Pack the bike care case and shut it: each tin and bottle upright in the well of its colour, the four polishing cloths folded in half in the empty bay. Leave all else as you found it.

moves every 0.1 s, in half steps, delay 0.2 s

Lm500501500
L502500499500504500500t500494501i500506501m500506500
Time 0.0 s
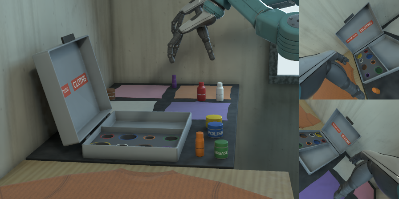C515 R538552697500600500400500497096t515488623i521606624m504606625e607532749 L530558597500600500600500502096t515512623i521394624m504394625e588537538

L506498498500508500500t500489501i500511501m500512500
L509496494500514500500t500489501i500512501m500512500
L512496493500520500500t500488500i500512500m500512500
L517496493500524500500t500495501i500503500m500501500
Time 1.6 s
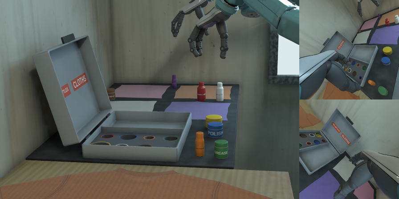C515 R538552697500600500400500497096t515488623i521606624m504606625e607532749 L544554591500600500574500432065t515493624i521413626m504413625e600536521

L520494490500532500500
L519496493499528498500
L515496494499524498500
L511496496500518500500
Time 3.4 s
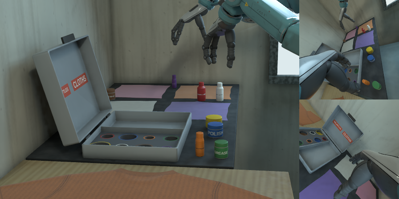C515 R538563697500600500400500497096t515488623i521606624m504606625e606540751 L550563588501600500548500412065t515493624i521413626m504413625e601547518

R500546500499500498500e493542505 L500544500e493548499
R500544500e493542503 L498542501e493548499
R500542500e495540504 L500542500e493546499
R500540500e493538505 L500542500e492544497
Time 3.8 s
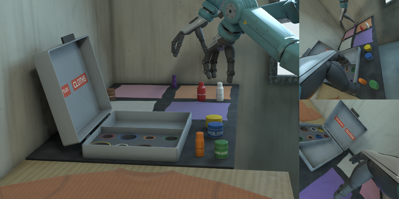C515 R538573697501600500400501497096t515488623i521606624m504606625e605549752 L550573588501600500548500412065t515493624i521413626m504413625e600558517

R500540500e493540505 L500542500e490546497
R498544501e493544503 L500542500e490548497
R500544500e493544503 L500542500e492548497
R500542500e493542505 L500542500e492546497
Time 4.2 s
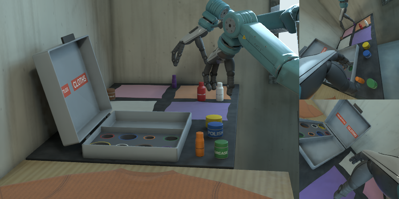C515 R538582697501600500400501498096t515488623i521606624m504606625e604558753 L550582588501600500548500412065t515493624i521413626m504413625e598568517

R500540500e493540505 L500540500e490544497
R500540500e493540505 L500540500e490544497
R500540500e493540505 L500540500e490544497
R500540500e493540505 L500540500e490544496
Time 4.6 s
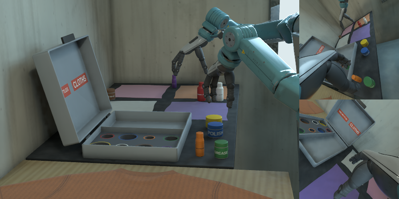C515 R538591697501600500400501498096t515488623i521606624m504606625e603567754 L550591588501600500548500412065t515493624i521413626m504413625e596578516

R500540500e493540505 L500540500e490544496
R500536500e493538505 L500538500e490544496
R502530499e491536504 L502530499e488540496
R502520499501500502500e491530504 L502518499e486530497
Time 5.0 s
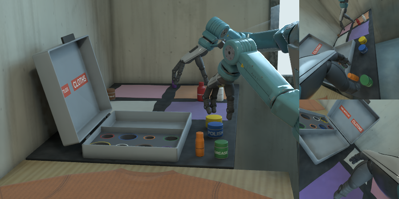C515 R538600697501600500400501498096t515488623i521606624m504606625e601575755 L550600588501600500548500412065t515493624i521413626m504413625e594587515

R502508499 L502508499499500503500
hold
R503498501 L503500501500500500500
hold
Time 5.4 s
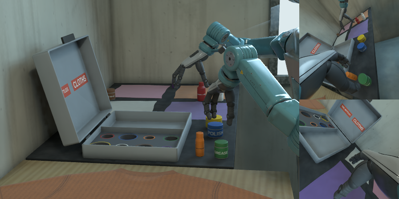C515 R538602696499600500400499497096t515488623i521606624m504606625e600579755 L550602588499600500548500412065t515493624i521413626m504413625e592591514

R498504501 L498502501
L498502501
L500510500
L500520500
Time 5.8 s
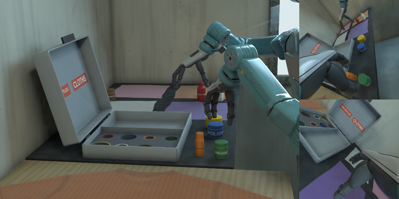C515 R538602697500600500400500498096t515488623i521606624m504606625e600579755 L550602588500600500548500412065t515493624i521413626m504413625e592591515

L500532500
L500544500
L500554500500502500500
L500558500
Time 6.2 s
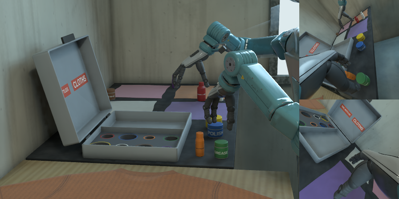C515 R538602697500600500400500498096t515488623i521606624m504606625e600579755 L550608588500600500548500412065t515493624i521413626m504413625e595594514

L501554502
L501544502
L500530500
L500518500
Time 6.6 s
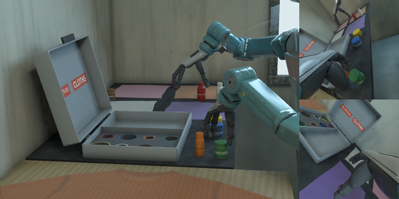C515 R538602697500600500400500498096t515488623i521606624m504606625e600579755 L550619588500600500547500412065t515493624i521413626m504413625e599598513

L500510500
hold
hold
hold
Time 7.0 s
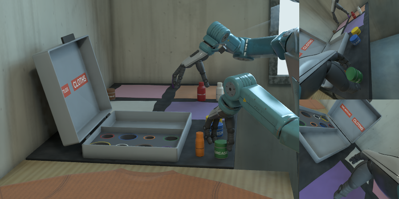C515 R538602697500600500400500498096t515488623i521606624m504606625e600579755 L550622588500600500547500412065t515493624i521413626m504413625e600599513

Lt500494500i500503500m500504500
Li500504500m500505500
Lt500494500m500505500
Lt500495500i500504500m500505500
Lt500496500i500505500m500505500
Lt500496500m500505500
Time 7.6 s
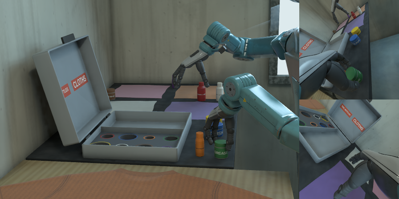C515 R538602697500600500400500498096t515488623i521606624m504606625e600579755 L550622588500600500547500412054t515487624i521417626m504419625e600599513

Lt500497500i500505500m500505500
Lt500497500i500505500m500505500
Lt500496500i500506500m500505500
Li500506500m500505500
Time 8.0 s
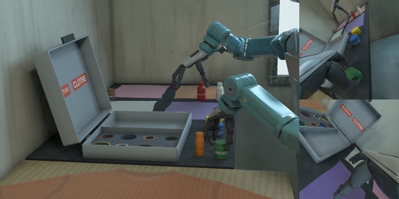C515 R538602697500600500400500498096t515488623i521606624m504606625e600579755 L550622588500600500547500412044t515483624i521423626m504425625e600599513

Lt500496500i500506500m500505500
Lt500501500i500506500m500505500
Li500502500m500505500
Lt500496500i500503499m500500499
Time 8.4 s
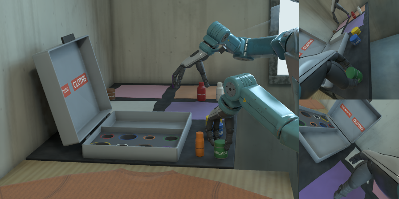C515 R538602697500600500400500498096t515488623i521606624m504606625e600579755 L550622588500600500547500412036t515482624i521430626m504431625e600599513

Lt501488498i500505498m500500499
Lt501484497i500508498m500501499
Lm500503499
Li499510498m500505499
hold
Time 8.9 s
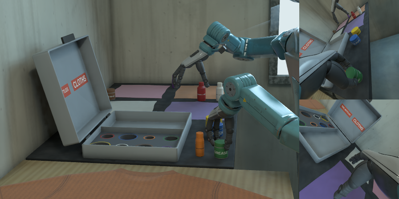C515 R538602697500600500400500498096t515488623i521606624m504606625e600579755 L550622588500600500547500412034t515479624i521430625m504430625e600599513

hold
L500486500t501487498m500504499
L500470500
L500450500
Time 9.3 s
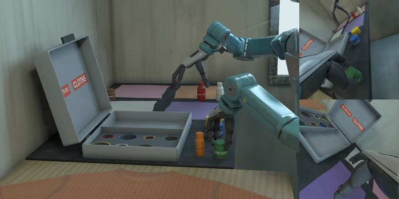C515 R538602697500600500400500498096t515488623i521606624m504606625e600579755 L550622588500600500547500412033t515479624i521431625m504431625e600599513

L500436500
L498420501
L493414505
L471426520
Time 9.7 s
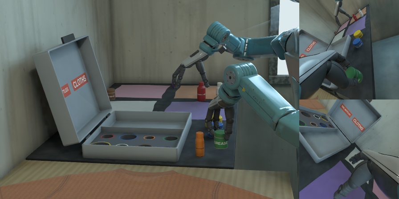C515 R538602697500600500400500498096t515488623i521606624m504606625e600579755 L550610588500600500547500412033t515479624i521431625m504431625e595594514

L450448537
L437474551
L428492557
L424502558
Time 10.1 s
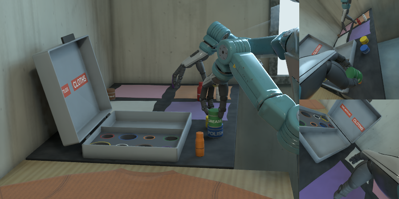C515 R538602697500600500400500498096t515488623i521606624m504606625e600579755 L543596594500600500547500412033t515479624i521431625m504431625e582588524

L424504558
L424504558
L427508555
L437530547
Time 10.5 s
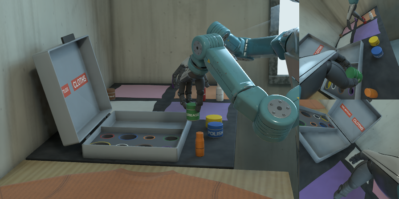C515 R538602697500600500400500498096t515488623i521606624m504606625e600579755 L527596606501600500547499412033t515479624i521431625m504431625e572586538

L450550537
L472560522
L490556506
L499544498
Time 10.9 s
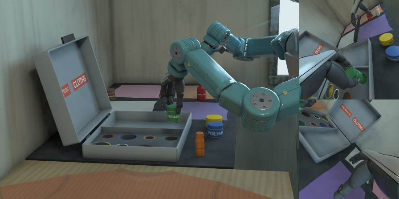C515 R538602697500600500400500498096t515488623i521606624m504606625e600579755 L515603615501600500547499412033t515479624i521431625m504431625e568587548

L501528497
L500514500
hold
hold
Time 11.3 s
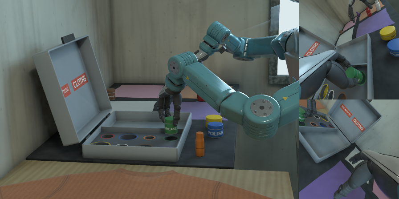C515 R538602697500600500400500498096t515488623i521606624m504606625e600579755 L514612616500600500547500412033t515479624i521431625m504431625e570591547

hold
L501508502
L501516502
L501520502
L500520500
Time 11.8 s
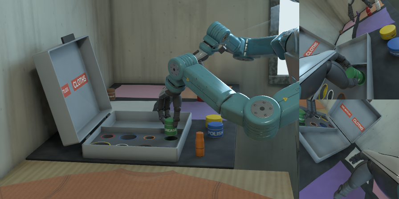C515 R538602697500600500400500498096t515488623i521606624m504606625e600579755 L514613616500600500547500412033t515479624i521431625m504431625e570592547

L500520500
L500520500
L500520500
L500516500
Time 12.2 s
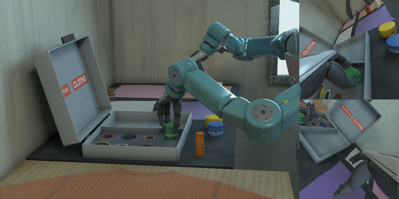C515 R538602697500600500400500498096t515488623i521606624m504606625e600579755 L514617616500600500547500412033t515479624i521431625m504431625e571594547

L500510500
hold
hold
hold
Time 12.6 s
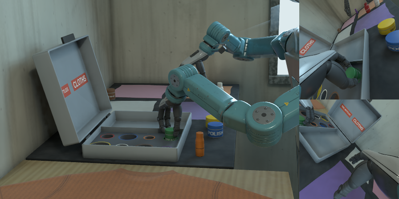C515 R538602697500600500400500498096t515488623i521606624m504606625e600579755 L514620616500600500547500412033t515479624i521431625m504431625e572595547

Lt500493499i500505499m500502499
Lt500499500i500501500m500501500
Lt500501500i500499500m500499500
Lt500501500i500498500m500498500
Lt500502500i500498500m500497500
Lt500503500i500497500m500497500
Lt500505500i500494500m500494500
Lt500502500
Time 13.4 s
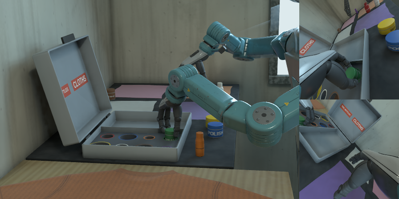C515 R538602697500600500400500498096t515488623i521606624m504606625e600579755 L514620616500600500547500412039t515482624i521428626m504429625e572595547

hold
Lt500499500
hold
hold
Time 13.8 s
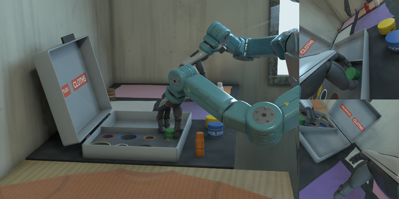C515 R538602697500600500400500498096t515488623i521606624m504606625e600579755 L514620616500600500547500412046t515484624i521423626m504423625e572595547

L500486500
L500470500
L503452501
L509444505500498500500t500502500i500498500m500497500
L527450515502488499500t500508500i500492500m500491500
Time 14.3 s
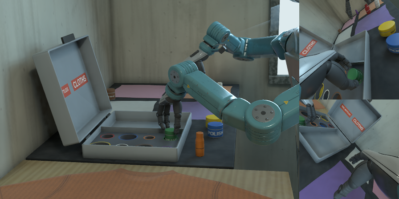C515 R538602697500600500400500498096t515488623i521606624m504606625e600579755 L515615616500600500547500412046t515484624i521422626m504423625e571593547

L546464523502476499500t500513500i500487500m500486500
L559480530500470500500t500513500i500488500m500488500
L568492535500468500500t500508500
L572498540499466498500
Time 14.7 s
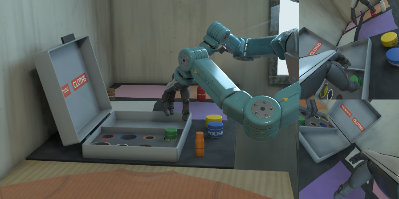C515 R538602697500600500400500498096t515488623i521606624m504606625e600579755 L523606621500600501560501420070t515495625i521411626m504411625e570591546

L574498539499466498500
L573498537500466500500e492502529
L571498536500466500500
L566504536501468497500e489498543
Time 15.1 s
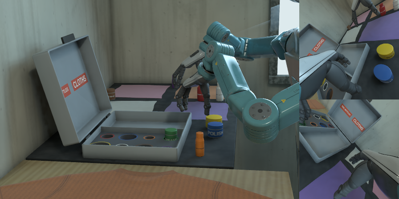C515 R538602697500600500400500498096t515488623i521606624m504606625e600579755 L539606629500600500578500437076t515499625i521408626m504408625e570594551

L558514533501470497500e489488537
L541540522500480500500e492484512
L525562514500492500500e501502493
L510566504e511520489
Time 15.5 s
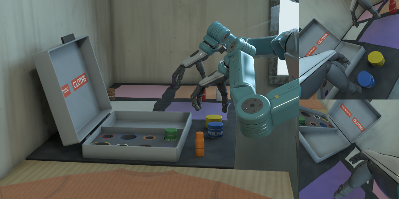C515 R538602697500600500400500498096t515488623i521606624m504606625e600579755 L551610636500600500589500454076t515499625i521408626m504408625e568592557

L505556502
L500538500
L500524500
hold
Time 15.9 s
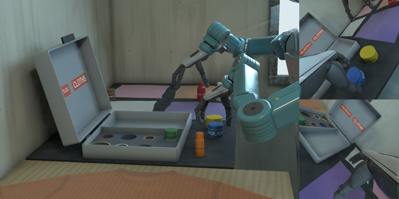C515 R538602697500600500400500498096t515488623i521606624m504606625e600579755 L553622636500600500589500455076t515499625i521408626m504408625e570596555

hold
hold
Lt500496500i500503500m500505500
hold
Lt500496500i500503500m500505500
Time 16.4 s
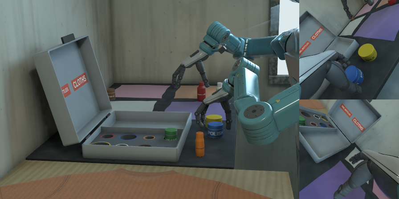C515 R538602697500600500400500498096t515488623i521606624m504606625e600579755 L553623636500600501589500455074t515498625i521409626m504409625e570597555

Lt500496500i500503500m500505500
Lt500496500i500503500m500505500
Lt500496500i500503500m500505500
Lt500496500i500503500m500505500
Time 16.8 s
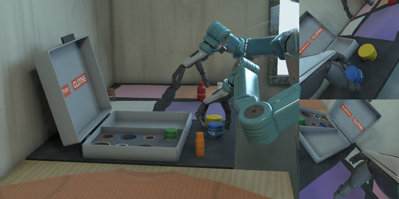C515 R538602697500600500400500498096t515488623i521606624m504606625e600579755 L553623636500600501589500455064t515493625i521413626m504416625e570597555

Lt500496500i500504500m500505500
Lt500496500m500505500
Lt500496500i500504500m500505500
Lt500496500i500504500m500505500
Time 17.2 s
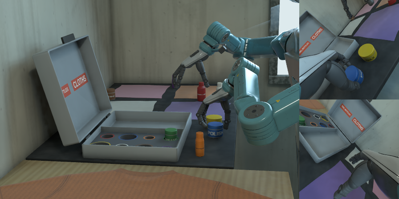C515 R538602697500600500400500498096t515488623i521606624m504606625e600579755 L553623636500600501589500455054t515489625i521417626m504422625e570597555

Lt500496500i500504500m500505500
Lt500501500i500505500m501500500
Li500505500m500499500
Li500506500
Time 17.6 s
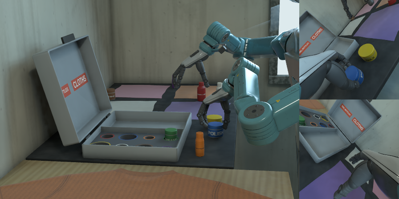C515 R538602697500600500400500498096t515488623i521606624m504606625e600579755 L553623636500600501589500455049t515487625i521422626m504425626e570597555

Li500506500
Lt500496499i500503499m500502499
Lt501490499i500505499m500504499
Lt501484498i500507498m500505499
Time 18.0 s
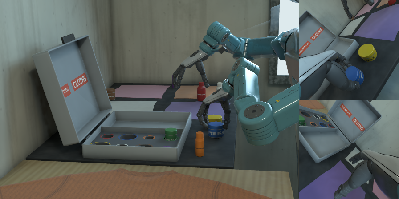C515 R538602697500600500400500498096t515488623i521606624m504606625e600579755 L553623636500600501589500455049t515489624i521426626m504424625e570597555

hold
Lt501485498i500510498m500505499
hold
hold
L500486500
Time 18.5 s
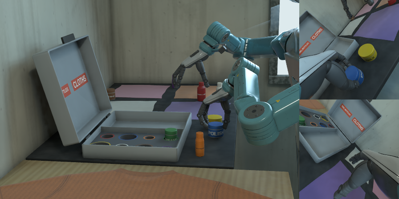C515 R538602697500600500400500498096t515488623i521606624m504606625e600579755 L553623636500600501589500455045t516486624i521426625m504426625e570597555

L500470500
L500450500
L498436501
L487424499e477438507
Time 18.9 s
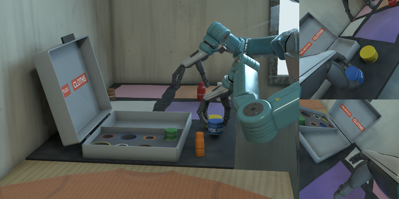C515 R538602697500600500400500498096t515488623i521606624m504606625e600579755 L553617636500600501589500455045t516486624i522426625m504426625e569594556

L473422496498498501500e476424499
L444446490e487444490
L421474486e496472484
L407494483
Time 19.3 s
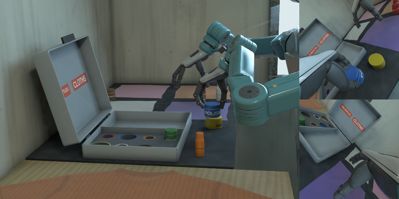C515 R538602697500600500400500498096t515488623i521606624m504606625e601579755 L546602635500600500590500456045t516486624i522426625m504426625e565582556

L405498482
L405498484
L407500483
L405500484
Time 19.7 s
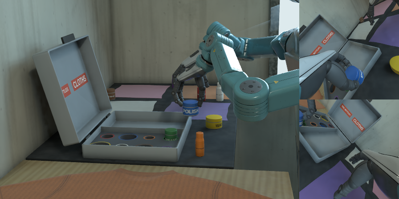C515 R538602697500600500400500498096t515488623i521606624m504606625e600579755 L526601632501600500590499456045t516486624i522426625m504426625e565579554

L405500484
L405500484
L407500483
L405500484
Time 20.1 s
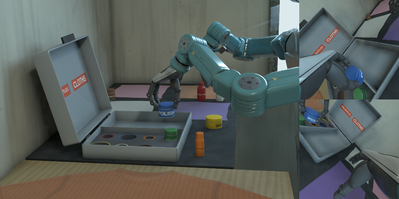C515 R538602697500600500400500498096t515488623i521606624m504606625e600579755 L506602628501600500590499456045t516486624i522426625m504426625e564577558

L406502486
L412510486
L421520486
L449536492
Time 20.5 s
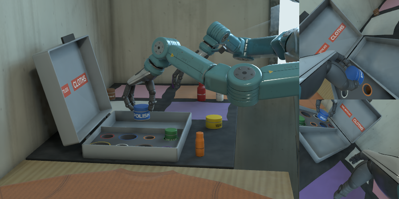C515 R538602697500600500400500498096t515488623i521606624m504606625e600579755 L486602624501600500590499456045t516486624i522426625m504426625e562571569

L480548497
L494544500
L498530501
L501514502
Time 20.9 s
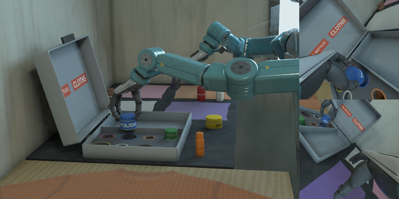C515 R538602697500600500400500498096t515488623i521606624m504606625e600579755 L479611623500600500590500456045t516486624i522426625m504426625e562572576

Lt500486498m501506498
hold
hold
L498508501e500496500
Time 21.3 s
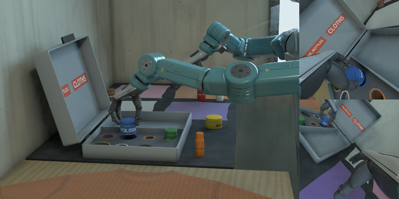C515 R538602697500600500400500498096t515488623i521606624m504606625e600579755 L479613623500600500590500456045t515486624i522426625m504426625e563573576

L496516501e499496503
L498520501e501500502
L501520502e501504502
L500518500e500506500
